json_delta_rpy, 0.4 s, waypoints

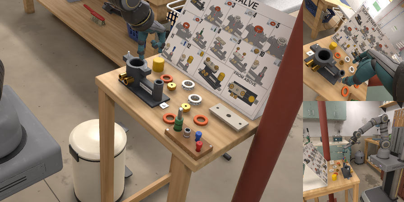R 503 0 165, 0 0 -100, 100 -1 0, 34, tips 13 7 105, 13 72 105, 5 37 63. Base. Camera -52 -610 644, 54 57 -62, 77 -64 7

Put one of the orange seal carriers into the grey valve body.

{"arm": {"position": {"x": 111.4, "y": 44.4, "z": -101.1}, "thumb": {"thumb_x": 0.1, "thumb_y": -0.3, "thumb_z": 0.0}, "index": {"index_x": 0.3, "index_y": -0.2, "index_z": 0.0}, "middle": {"middle_x": 0.0, "middle_y": 0.0, "middle_z": -0.7}}}
